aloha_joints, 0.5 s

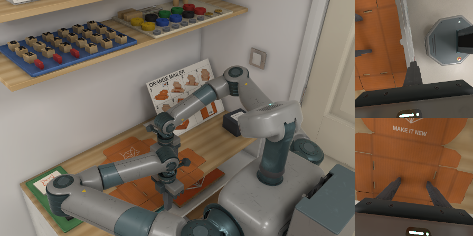R joints 102 25 -113 107 -85 70 -100, 560 -87 15, 0 0 -100, -1 -100 0, 89. L joints 86 24 -93 132 80 -86 18, 411 34 16, 4 -7 -100, -100 1 -4, 0. Torso joints 580. Base. Camera -249 641 1055, 59 -57 -57, -69 -72 2
[1.499, 0.412, -1.627, 2.301, 1.401, -1.500, 0.315, 0.00, 1.778, 0.434, -1.968, 1.868, -1.479, 1.223, -1.751, 0.70, 0.580, 0.000, 0.000, 0.000]

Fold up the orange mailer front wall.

[1.493, 0.430, -1.646, 2.270, 1.338, -1.491, 0.251, 0.00, 1.758, 0.432, -1.981, 1.863, -1.499, 1.207, -1.750, 0.70, 0.579, 0.000, 0.000, 0.000]
